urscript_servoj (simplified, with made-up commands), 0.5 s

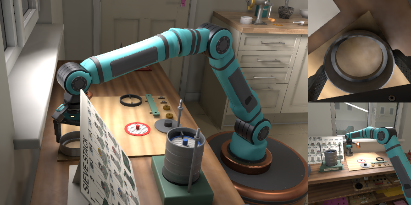R joints -11 33 69 0 78 133, 956 173 38, 0 0 -100, 85 -53 0, 110. Camera 1098 1099 647, -37 -82 -44, -93 37 7
servoj([-0.1911, 0.5743, 1.2000, 0.0008, 1.3610, 2.3203])
rq_move(0)

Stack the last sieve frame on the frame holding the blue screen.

servoj([-0.1914, 0.5745, 1.1976, 0.0001, 1.3644, 2.3207])
rq_move(30)
